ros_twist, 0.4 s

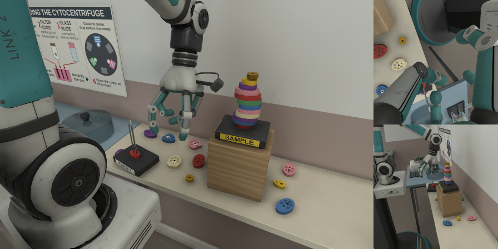R 339 -51 227, -33 0 -94, -37 92 13, 51, tips 0 15 127, 56 -18 147, 34 48 146, -16 22 108, -26 -9 109. Camera -78 -296 523, 76 40 -51, 45 -89 -3

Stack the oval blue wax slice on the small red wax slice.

twist: {linear: {x: -0.065, y: -0.281, z: -0.016}, angular: {x: -0.01, y: 0.01, z: 0.27}}
gripper: {position: 0.051}
thumb: {thumb_x: 0.000, thumb_y: 0.000, thumb_z: 0.000}
index: {index_x: 0.000, index_y: 0.000, index_z: 0.000}
middle: {middle_x: 0.000, middle_y: 0.000, middle_z: 0.000}
ring: {ring_x: 0.000, ring_y: 0.000, ring_z: 0.000}
little: {little_x: 0.000, little_y: 0.000, little_z: 0.000}
